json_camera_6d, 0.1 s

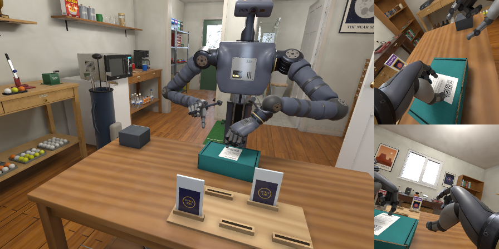R 63 -21 941, -1 77 -64, -33 -61 -72, 47, tips 15 4 124, 15 89 126, 7 43 74, -10 40 66, -21 39 59. L 198 85 863, -14 86 48, 95 -2 31, 29, tips 15 -16 125, 15 -77 126, 6 -43 74, -10 -40 66, -21 -39 60. Base. Camera 477, 3 -94 -35
{"right": {"position": [0.063, -0.021, 0.941], "rotation": [0.944, -0.208, -0.258, -0.331, -0.607, -0.722], "gripper": 0.047, "thumb": [0.015, 0.004, 0.124], "index": [0.015, 0.089, 0.126], "middle": [0.007, 0.043, 0.074], "ring": [-0.010, 0.040, 0.066], "little": [-0.021, 0.039, 0.059]}, "left": {"position": [0.198, 0.085, 0.863], "rotation": [-0.280, -0.503, 0.818, 0.950, -0.021, 0.312], "gripper": 0.029, "thumb": [0.015, -0.016, 0.125], "index": [0.015, -0.077, 0.126], "middle": [0.006, -0.043, 0.074], "ring": [-0.010, -0.040, 0.066], "little": [-0.021, -0.039, 0.060]}, "base": [0.000, 0.000, 0.000]}

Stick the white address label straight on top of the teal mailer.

{"right": {"position": [0.063, -0.020, 0.941], "rotation": [0.944, -0.207, -0.258, -0.330, -0.608, -0.722], "gripper": 0.047, "thumb": [0.015, 0.004, 0.124], "index": [0.015, 0.090, 0.126], "middle": [0.007, 0.043, 0.074], "ring": [-0.010, 0.040, 0.065], "little": [-0.021, 0.039, 0.059]}, "left": {"position": [0.233, 0.062, 0.843], "rotation": [-0.282, -0.501, 0.818, 0.951, -0.032, 0.308], "gripper": 0.047, "thumb": [0.015, -0.004, 0.125], "index": [0.015, -0.089, 0.126], "middle": [0.006, -0.043, 0.074], "ring": [-0.010, -0.040, 0.066], "little": [-0.022, -0.039, 0.060]}, "base": [0.000, 0.000, 0.000]}
